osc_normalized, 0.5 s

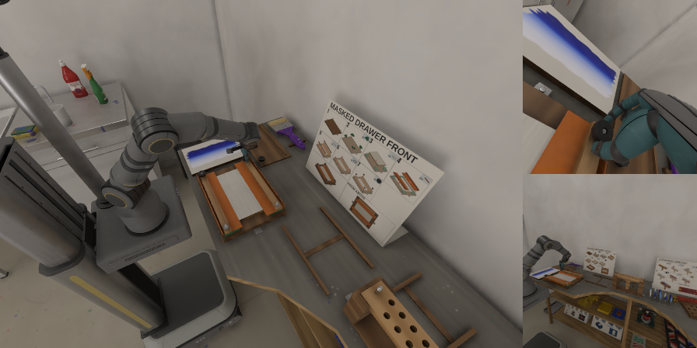R 479 95 60, 0 0 -100, 23 97 0, 17, tips 11 20 104, 15 60 106, 5 38 52. Base. Camera 233 -615 703, 28 65 -71, 89 -45 -5

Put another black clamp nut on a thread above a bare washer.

[0.002, 0.001, 0.136, 0.001, 0.000, 0.124, 0.41, 0.010, -0.028, 0.000, -0.013, 0.028, 0.001, 0.000, -0.005, 0.059, 0.000, 0.000, 0.000]
